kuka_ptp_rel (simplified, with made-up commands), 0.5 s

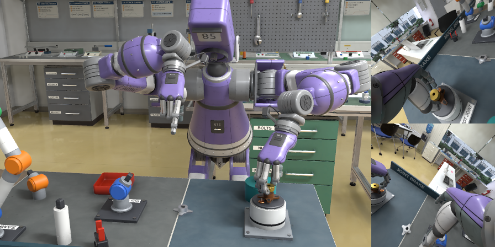R joints 140 36 -76 110 74 -97 70, 530 -79 251, 0 0 -100, 100 0 0, 72, tips 15 -12 123, 15 105 124, 6 44 75, -10 40 66. L joints 146 51 -112 102 88 -48 24, 592 165 113, 0 1 -100, -87 49 0, 36, tips 15 -21 124, 24 -72 126, 7 -73 126, -10 -40 66. Torso joints 306. Base. Camera 1545 90 558, -95 -14 -29, -14 99 -1

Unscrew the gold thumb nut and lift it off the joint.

R: PTP_REL {A1 -0.57, A2 -0.11, A3 0.90, A4 0.00, A5 -0.32, A6 -0.63, A7 -0.20}
R: GRIP(71.9)
L: PTP_REL {A1 -18.00, A2 -6.59, A3 24.12, A4 -24.81, A5 28.50, A6 -23.98, A7 -71.30}
L: GRIP(22.3)
L: SET_thumb({thumb_x -0.1, thumb_y -7.7, thumb_z 0.0})
L: SET_index({index_x 0.1, index_y 6.2, index_z 0.1})
L: SET_middle({middle_x 0.0, middle_y 6.5, middle_z 0.0})
